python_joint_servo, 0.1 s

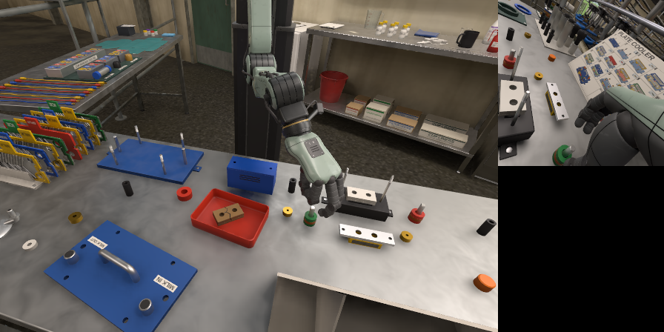R joints -19 15 91 16 -69 -23, 623 265 84, 4 5 -100, 74 66 6, 52, tips 20 21 149, 31 92 150, 9 92 150, -13 48 79. Torso joints 715. Camera 1079 192 518, -77 -16 -62, -21 98 2
arm.servo_j([-0.335, 0.269, 1.585, 0.277, -1.204, -0.403])
arm.gripper.move(0.052)
arm.move_thumb(0.020, 0.021, 0.149)
arm.move_index(0.031, 0.092, 0.150)
arm.move_middle(0.009, 0.092, 0.150)
arm.move_ring(-0.013, 0.048, 0.079)
torso.move(0.715)

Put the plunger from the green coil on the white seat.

arm.servo_j([-0.333, 0.268, 1.582, 0.279, -1.198, -0.418])
arm.move_ring(-0.013, 0.048, 0.080)
